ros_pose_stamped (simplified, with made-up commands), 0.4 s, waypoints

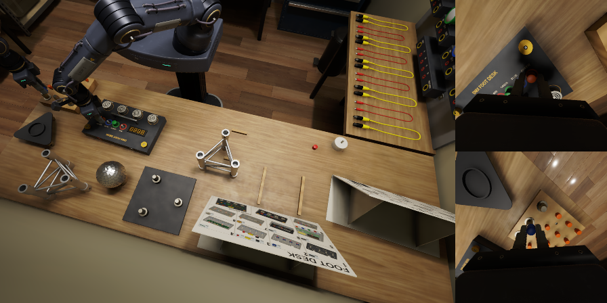R 420 -396 116, 0 1 -100, -75 -67 0, 18. L 458 -153 56, 0 0 -100, -75 -66 0, 26. Base. Camera 811 473 858, -39 -7 -92, -25 97 3
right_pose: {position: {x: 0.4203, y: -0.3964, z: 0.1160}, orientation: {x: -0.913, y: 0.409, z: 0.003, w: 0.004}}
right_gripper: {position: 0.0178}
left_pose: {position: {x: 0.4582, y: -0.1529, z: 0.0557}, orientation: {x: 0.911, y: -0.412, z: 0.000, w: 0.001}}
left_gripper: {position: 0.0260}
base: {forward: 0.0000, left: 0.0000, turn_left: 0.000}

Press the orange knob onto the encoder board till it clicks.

right_pose: {position: {x: 0.4247, y: -0.3674, z: 0.1164}, orientation: {x: -0.913, y: 0.408, z: 0.003, w: 0.003}}
right_gripper: {position: 0.0004}
left_pose: {position: {x: 0.4532, y: -0.1196, z: 0.1121}, orientation: {x: 0.912, y: -0.411, z: 0.000, w: 0.002}}
base: {forward: -0.0001, left: -0.0006, turn_left: 0.000}
